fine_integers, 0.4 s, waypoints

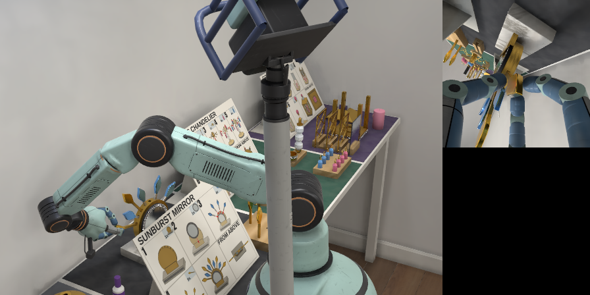R 540 55 149, -8 -80 -60, 100 -10 0, 20, tips 0 -21 146, 13 10 145, -14 10 145. Base. Camera -515 1253 1153, 45 -78 -43, -87 -50 -1
54018,5479,14897,17539,15913,-8816,2037,0,-2134,14590,1322,995,14486,-1360,965,14460,0,0,0

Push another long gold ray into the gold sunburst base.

54010,5703,14988,17537,15914,-8812,2933,0,-2334,14690,1922,1195,14686,-1960,1165,14660,-4,6,1
